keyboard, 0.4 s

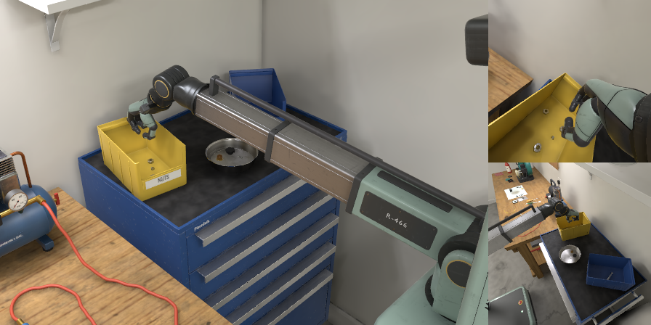R -278 853 1421, -4 100 4, -72 -6 69, 5, tips 18 32 107, 18 61 108, 6 43 73, -10 40 65. Camera 973, 0 55 83, 100 0 0

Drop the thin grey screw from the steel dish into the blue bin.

> d75 r21 w14 i1 e22 l1 middle 0 0 1 ring 0 0 1
